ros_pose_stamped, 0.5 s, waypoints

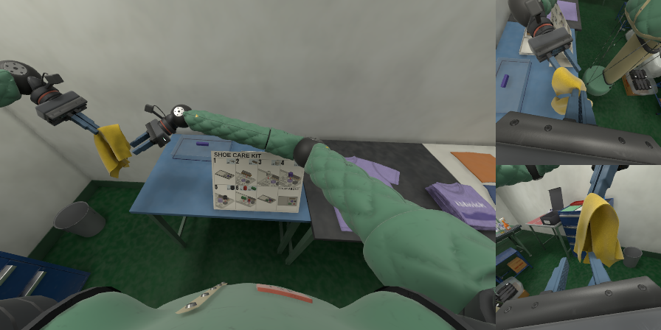R 598 423 353, -53 79 -31, 83 55 0, 38. L 601 519 432, -20 -68 -71, -96 29 0, 3. Base. Head 0 48. Camera 142 9 773, 66 -1 -75, 0 -100 1
right_pose: {position: {x: 0.5976, y: 0.4228, z: 0.3532}, orientation: {x: -0.382, y: -0.712, z: -0.279, w: 0.519}}
right_gripper: {position: 0.0379}
left_pose: {position: {x: 0.6006, y: 0.5190, z: 0.4322}, orientation: {x: 0.551, y: -0.741, z: 0.229, w: 0.307}}
left_gripper: {position: 0.0026}
base: {forward: 0.0000, left: 0.0000, turn_left: 0.000}
head: {pan: -0.002, tilt: 0.839}

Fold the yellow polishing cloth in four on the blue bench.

right_pose: {position: {x: 0.5799, y: 0.4497, z: 0.3424}, orientation: {x: -0.383, y: -0.712, z: -0.277, w: 0.520}}
right_gripper: {position: 0.0349}
left_pose: {position: {x: 0.6006, y: 0.5186, z: 0.4324}, orientation: {x: 0.551, y: -0.741, z: 0.229, w: 0.307}}
left_gripper: {position: 0.0055}
